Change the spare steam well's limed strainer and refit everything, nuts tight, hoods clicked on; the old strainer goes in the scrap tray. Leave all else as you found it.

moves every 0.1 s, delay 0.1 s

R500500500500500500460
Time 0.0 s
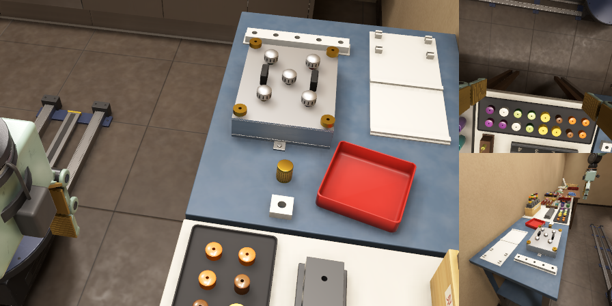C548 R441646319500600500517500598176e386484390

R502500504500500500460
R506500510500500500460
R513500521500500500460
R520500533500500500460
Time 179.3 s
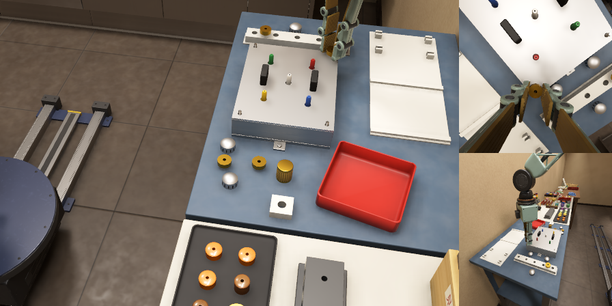C548 R555680487500600500438500579025e460525486

R500498500500459500500
R500498500500459500500
R500498500500459500500
R500498500500459500500
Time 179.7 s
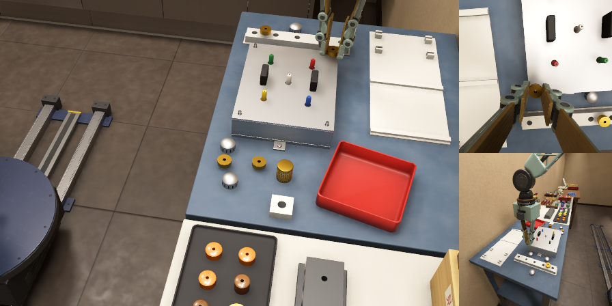C548 R555680487500600500405500530025e460525486

R500498500500458500500
R500498500500459500500
R500498500500459500500
R500498500500459500500
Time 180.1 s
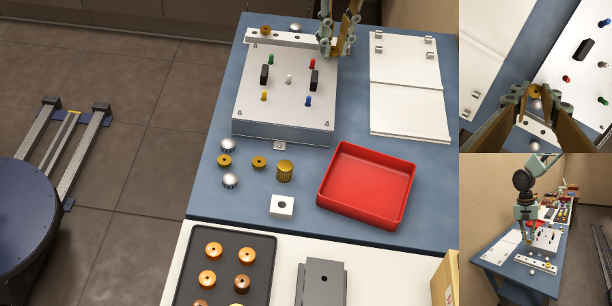C548 R555680487500600500404500471025e460525487

R500498500500458500500
R500498500500459500500
R500498500500459500500
R500498500500459500500
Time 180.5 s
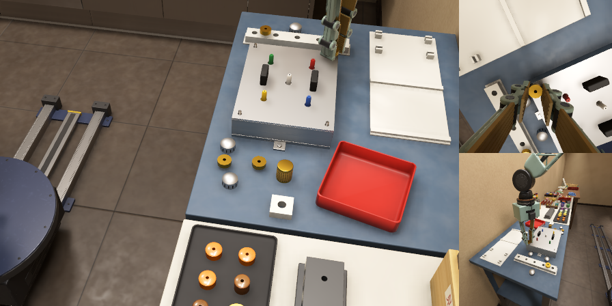C548 R555680487500600500438500422025e460525487

R500498500500469500500
R500498500500485500500
hold
hold
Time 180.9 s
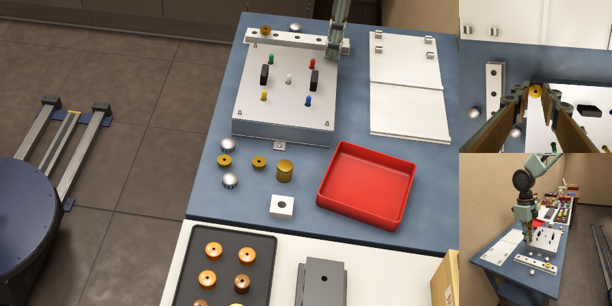C548 R555680487500600500476500403025e460525487

R500499500500501500510
R500500500500503500500
R500500500500517500500
R500500500500532500500
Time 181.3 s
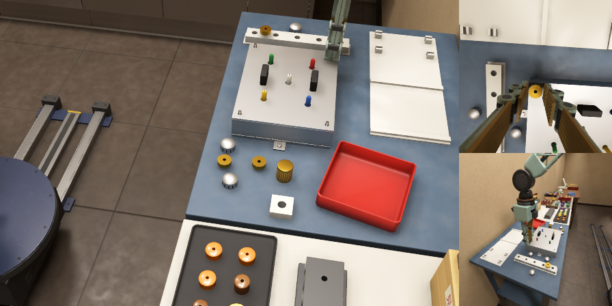C548 R555680487500600500473500404035e460525487

R500501500500540500500
R500501500500542500500
R499500500500541500500
R499500500500541500500
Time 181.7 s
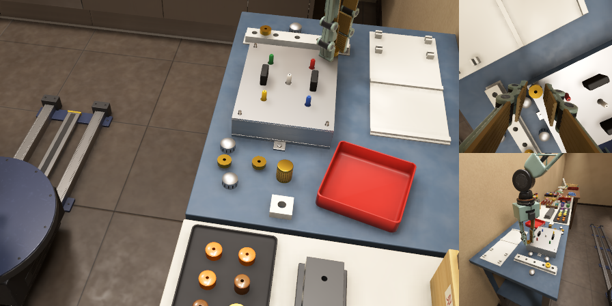C548 R555680487500600500425500434035e460525487

R500500500500541500500
R500500500500541500500
R500500500500541500500
R500500500500542500500
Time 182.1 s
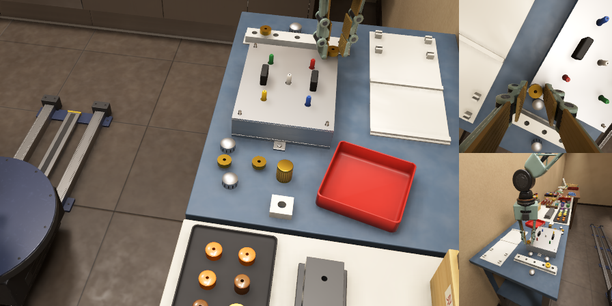C548 R555680487500600500401500488035e460525487

R500500500500542500500
R500500500500541500500
R500500500500541500500
R500500500500541500500
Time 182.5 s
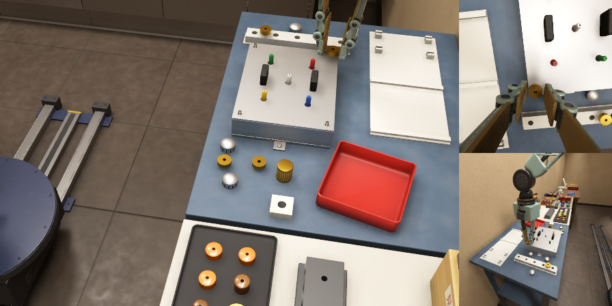C548 R555680487500600500412500547035e460525486

R500500500500541500500
R500500500500541500500
R500500500500541500500
R500500500500542500500
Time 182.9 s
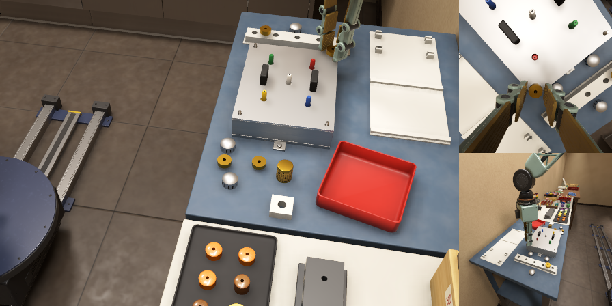C548 R555680487500600500454500589035e460525487

R500500500500541500500
R500500500500541500500
R500500500500541500500
R500499500500542500500
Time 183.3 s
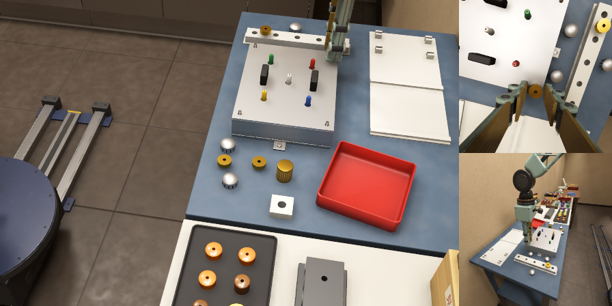C548 R555680487500600500513500599035e460525487

R500500500500541500500
R500501500500541500500
R500500501500541500500
R500500500500541500500
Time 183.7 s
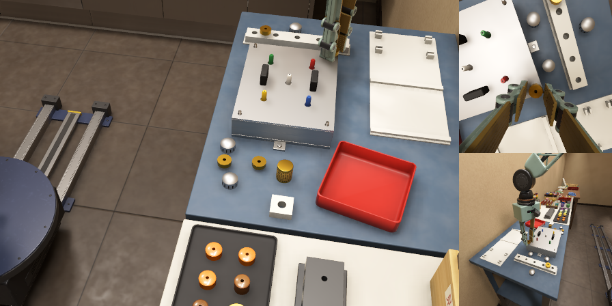C548 R555680487500600500572500569035e460525487

R500500500500541500500
R500500500500541500500
R500500500500541500500
R500500500500541500500
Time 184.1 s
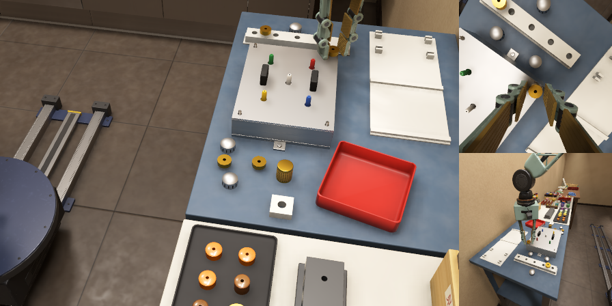C548 R555680487500600500599500516035e460525487

R500500500500542500500
R500500500500541500500
R500500500500541500500
R500500500500541499500
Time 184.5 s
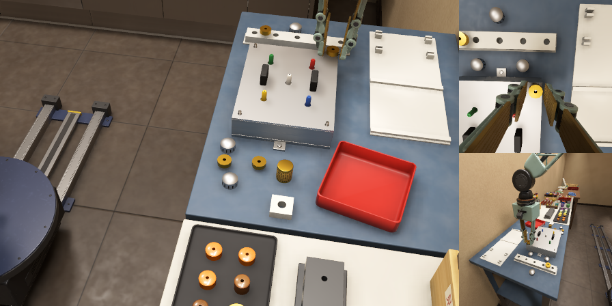C548 R555680487500600500590500457035e460525487

R500500500500542499500
R500500500500541500479
R500500500500531500500
hold
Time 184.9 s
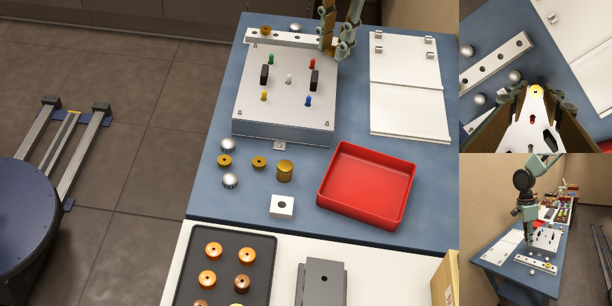C548 R555680487500600500557500418035e460525487

R500499500500503500500
hold
hold
hold
hold
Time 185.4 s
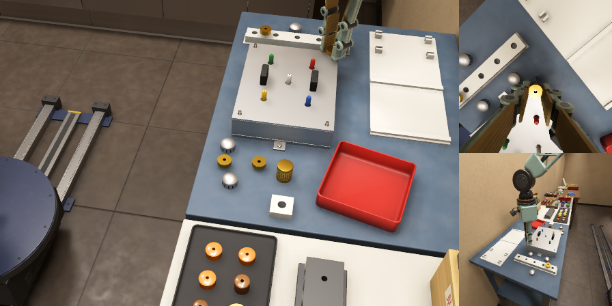C548 R555680487500600500552500414025e460525487

R500500500500483500500
R500499500500466500500
R500499500500459500500
R500499500500459500500
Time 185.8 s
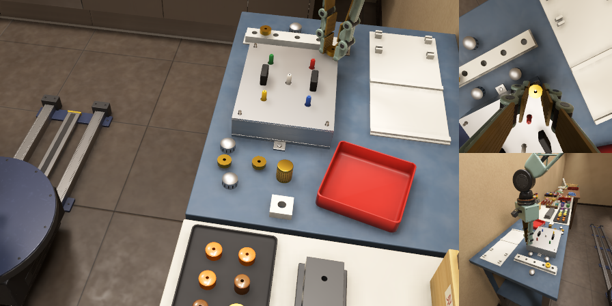C548 R555680487500600500576500435025e460525487

R500499500500459500500
R500499500500459500500
R500499500500459500500
R500499500500458500500
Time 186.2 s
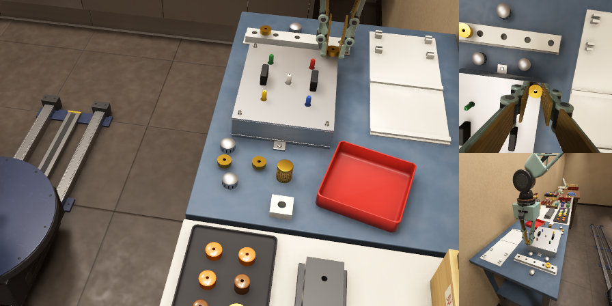C548 R555680487500600500599500489025e460525487

R500499500500459500500
R500499500500459500500
R500499500500459500500
R500499500500458500500
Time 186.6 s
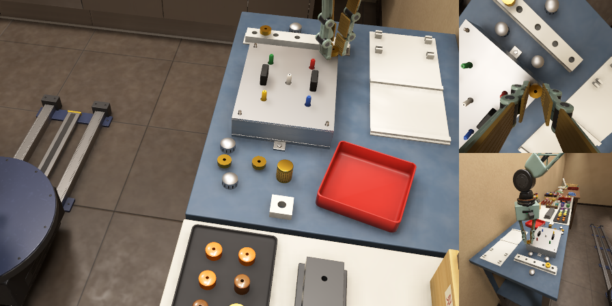C548 R555680487500600500588500547025e460525487

R500499500500459500500
R500499500500459500500
R500499500500459500500
R500498500500458500500
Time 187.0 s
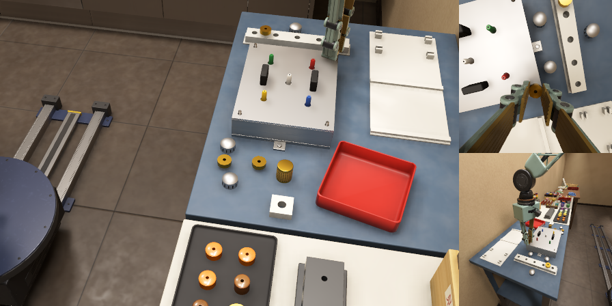C548 R555680487500600500546500589025e460525486

R500498500500459500500
R500498500500459500500
R500498500499459500500
R500498500500458500500
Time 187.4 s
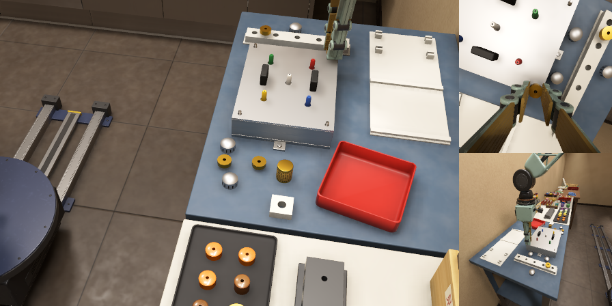C548 R555680487500600500487500599025e460525486

R500498500500458500500
R500498500499459500500
R500498500500459500500
R500498500500459500500
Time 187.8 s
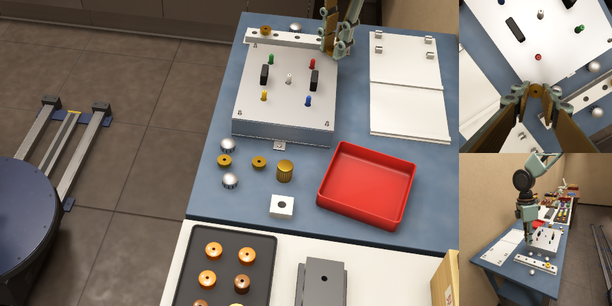C548 R555680487500600500433500574025e460525486

R500498500499459500500
R500498500500459500500
R500498500500458500500
R500498500500458499500
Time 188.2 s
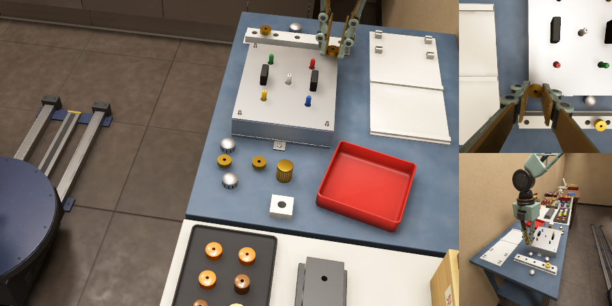C548 R555680487500600500403499523025e460525486

R500498500500459499500
R500497500500459500500
R500497500500459500500
R500497500500459499500
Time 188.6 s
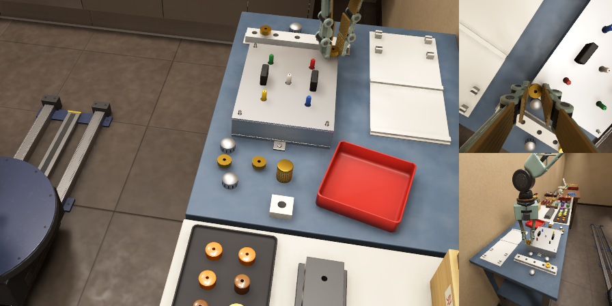C548 R555680487499600500410500457025e460525487

R500497500500459499500
R500497500500459500500
R500497500500458500500
R500497500500459500500
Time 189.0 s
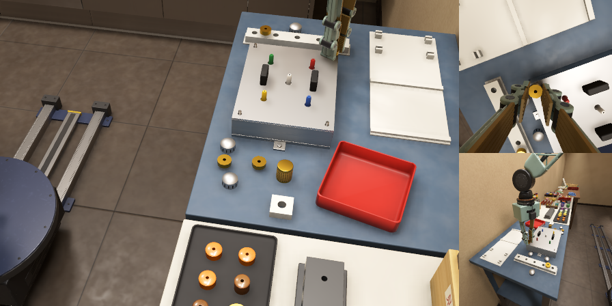C548 R555680487500600500444500417025e460525487

R500497500500469500500
R500497500500486500500
hold
R500497500500500500500
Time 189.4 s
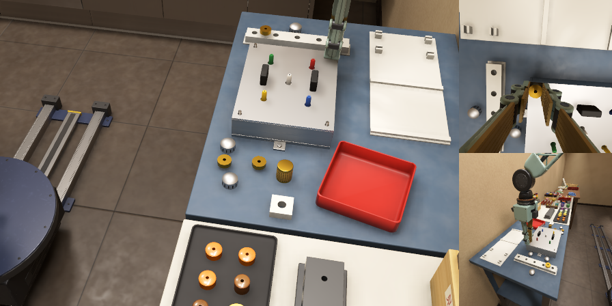C548 R555680487500600500476500403025e460525487

R500497500500500500510
R500498500
R500499500
R500501500500510500500
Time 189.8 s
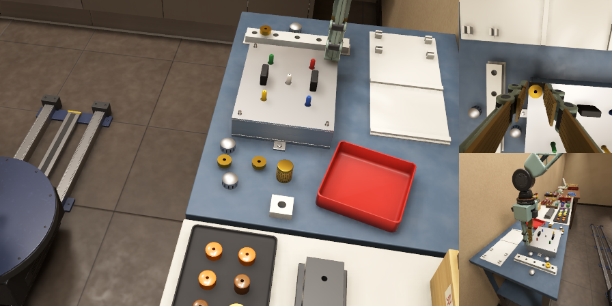C548 R555679487500600500476500403035e460525487

R500503500500526500500
R499501500500538500500
R499500500500542500500
R500500500500542500500
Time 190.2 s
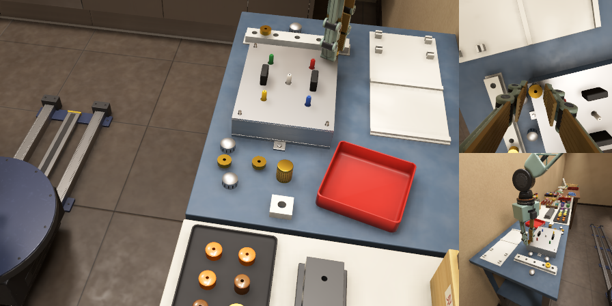C548 R555679487500600500441500420035e460525487

R500501500500541500500
R500500500500541500500
R500500500500541500500
R500500500500541500500
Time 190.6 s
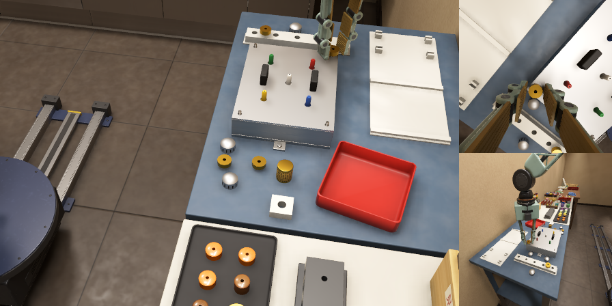C548 R555680487500600500403500475035e460525486

R500500500500542500500
R500500500500542500500
R500500500500541500500
R500500500500541500500
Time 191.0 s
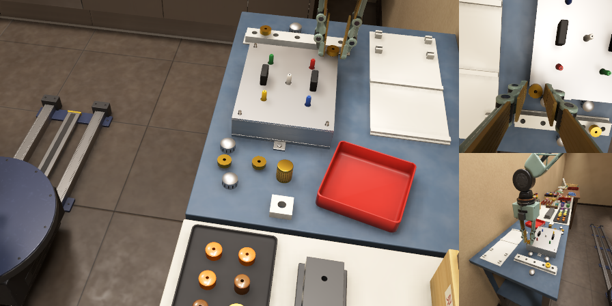C548 R555680487500600500404500528035e460525486

R500500500500541500500
R500500500500541500500
R500500500500541500500
R500500500500541500500
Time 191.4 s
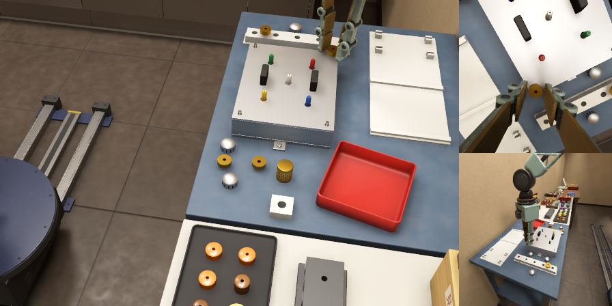C548 R555679487500600500436500577035e460525486

R500500500500541500500
R500500500500541500500
R500500500500541500500
R500500500500542500500
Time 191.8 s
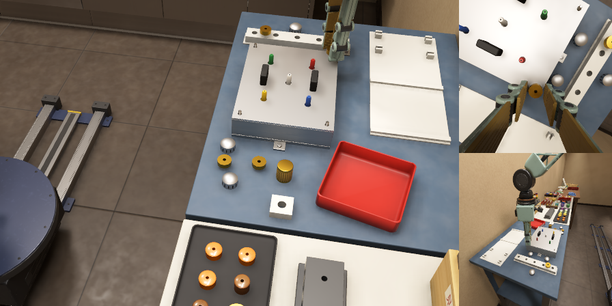C548 R555680487500600500491500600035e460525487

R500500500500542500500
R500500500500541500500
R500500500500541500500
R500500500500541500500
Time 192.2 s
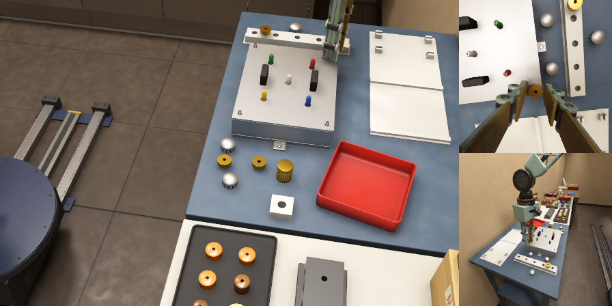C548 R555679487500600500556500583035e460525487

R500500500500541500500
R500500500500541500500
R500500500500541500500
R500500500501541500500
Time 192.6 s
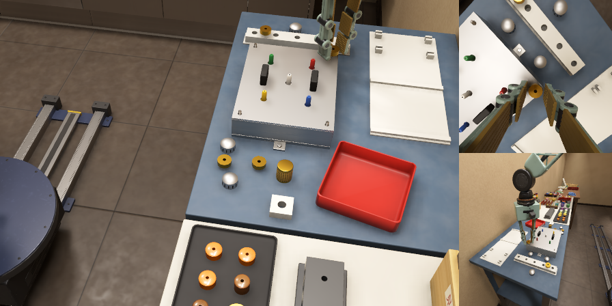C548 R555679487500600500590500543035e460525487

R500500500501541500500
R500500500500541500500
R500500501500541500500
R500500501500541500500
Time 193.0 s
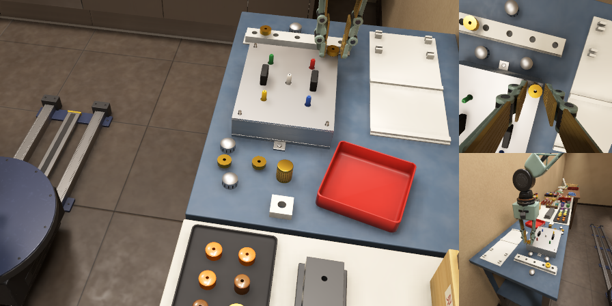C548 R555680487500600500599500484035e460525486

R500499500500541500500
R500500500500541500500
R500500500500541500500
R500500500500536500479
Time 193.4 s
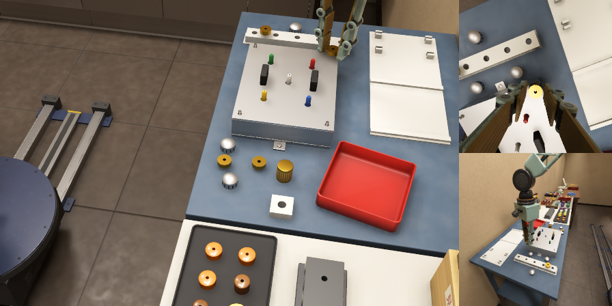C548 R555679487500600500572500431035e460525487

R500500500500521500500
R500500500500507500500
hold
hold
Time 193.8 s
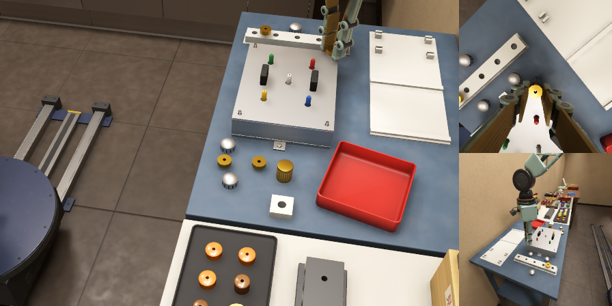C548 R555679487500600500551500414025e460525487

hold
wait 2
R500500500500483500500
R500500500500466500500
R500500500500458500500
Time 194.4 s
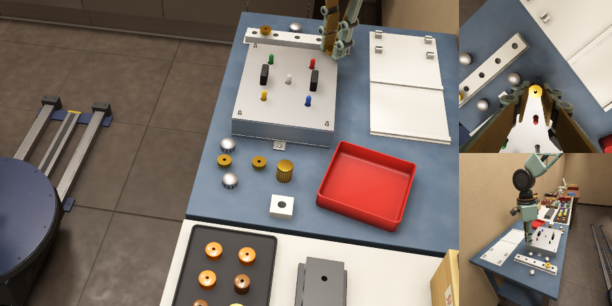C548 R555679487500600500559500419025e460525487

R500500500500458500500
R500500500500458500500
R500500500500458500500
R500500500500458500500
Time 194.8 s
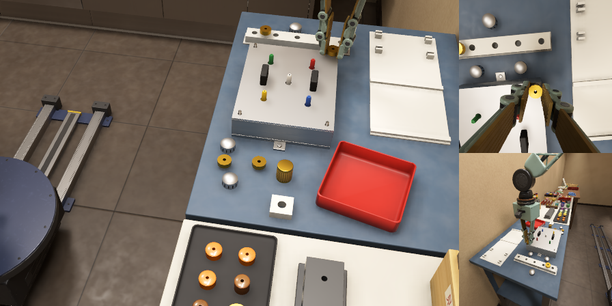C548 R555679487500600500595500468025e460525487

R500500500500458500500
R500499500500457500500
R500499500500457500500
R500499500500458500500
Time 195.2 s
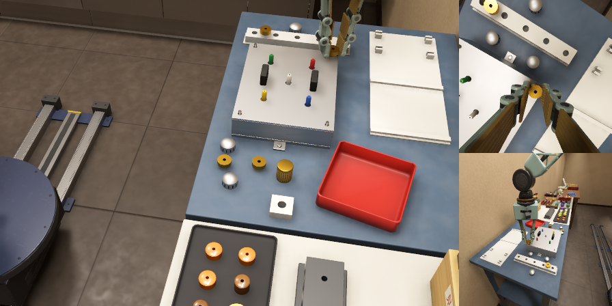C548 R555679487500600500596500529025e460525487

R500499500500459500500
R500499500500458500500
R500499500500458500500
R500499500500458500500
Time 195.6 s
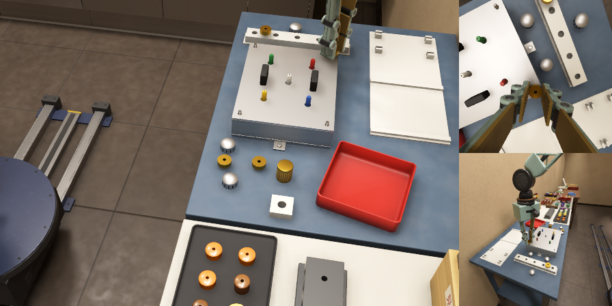C548 R555679487500600500562500579025e460525487

R500499500500458500500
R500499500500458500500
R500499500500458500500
R500499500500458500500
